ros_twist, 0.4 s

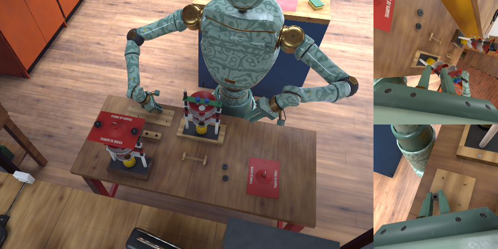R 379 -326 39, -33 42 -85, 79 62 0, 15. L 445 172 281, 25 -64 -73, 26 -68 69, 24. Base. Camera 1258 235 1365, -52 -24 -82, -38 93 -3

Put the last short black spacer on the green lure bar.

right_twist: {linear: {x: -0.007, y: 0.019, z: 0.142}, angular: {x: 0.01, y: 0.01, z: -0.08}}
right_gripper: {position: 0.010}
left_twist: {linear: {x: 0.000, y: 0.000, z: 0.000}, angular: {x: 0.00, y: 0.00, z: 0.00}}
left_gripper: {position: 0.024}
cmd_vel: {linear: {x: 0.000, y: 0.000}, angular: {z: 0.000}}
